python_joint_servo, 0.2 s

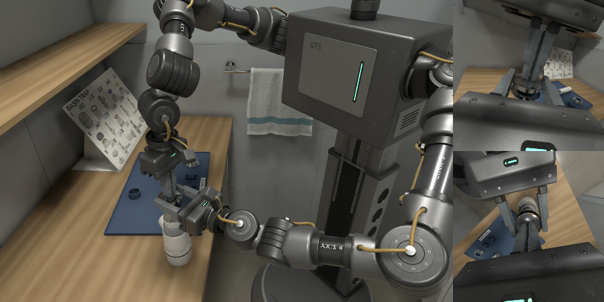R joints 113 0 -128 79 -57 29 -124, 585 -67 237, 1 0 -100, 92 40 1, 4. L joints 57 24 -90 90 14 5 -119, 587 -72 218, 38 -92 3, -92 -38 1, 55. Torso joints 811. Base. Camera 815 502 729, -48 -69 -54, -81 58 -2
right.servo_j([1.974, 0.005, -2.226, 1.384, -0.989, 0.504, -2.159])
right.gripper.move(0.004)
left.servo_j([0.994, 0.425, -1.576, 1.576, 0.242, 0.095, -2.086])
left.gripper.move(0.055)
torso.move(0.811)
base.move(0.000, 0.000, 0.000)

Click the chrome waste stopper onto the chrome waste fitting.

right.servo_j([1.972, 0.004, -2.227, 1.382, -0.989, 0.503, -2.160])
right.gripper.move(0.007)
left.servo_j([0.996, 0.424, -1.578, 1.569, 0.239, 0.095, -2.091])
left.gripper.move(0.045)
